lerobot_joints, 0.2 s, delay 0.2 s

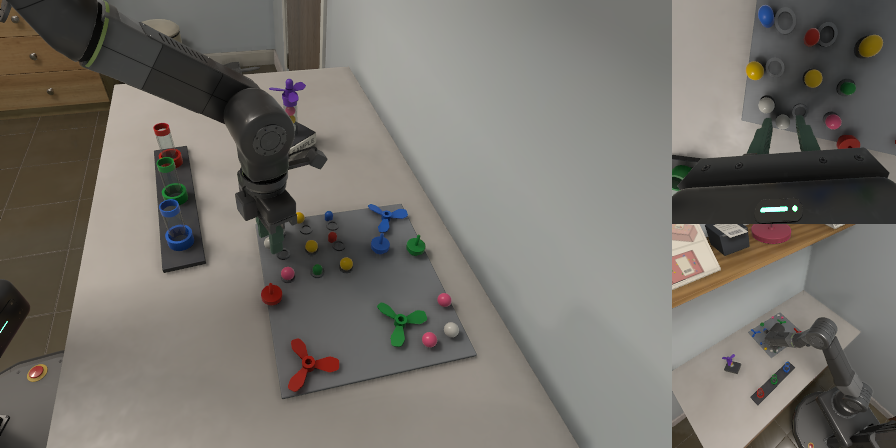R joints -31 50 78 0 52 -5, 563 231 31, 0 0 -100, 59 -81 0, 33. Torso joints 400. Base. Camera 670 -244 573, 1 69 -72, 100 4 5
{"j1.pos": -31.3, "j2.pos": 49.7, "j3.pos": 78.2, "j4.pos": 0.1, "j5.pos": 52.3, "j6.pos": -4.6, "grip.pos": 30, "t1.pos": 399.8, "forward.pos": 0.0, "left.pos": 0.0, "turn_left.pos": 0.0}

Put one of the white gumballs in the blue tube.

{"j1.pos": -31.4, "j2.pos": 50.4, "j3.pos": 78.2, "j4.pos": 0.1, "j5.pos": 51.6, "j6.pos": -4.4, "grip.pos": 17, "t1.pos": 399.8, "forward.pos": -0.2, "left.pos": 0.2, "turn_left.pos": 0.0}
